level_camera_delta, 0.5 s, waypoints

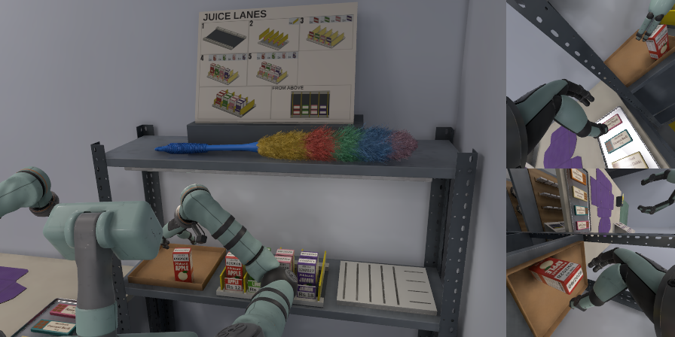R -227 529 1058, 12 80 59, -99 11 5, 64, tips 13 1 105, 18 77 106, 3 78 106. L -487 460 966, 0 100 0, -12 0 -99, 48, tips 12 -9 104, 17 -70 105, 4 -70 105. Base. Camera 648, -1 29 96, 100 4 0

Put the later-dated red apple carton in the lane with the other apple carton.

R503530500499500501501t500500500i500500500m500500500 L501500500500500500501t500500500i500500500 B500500500
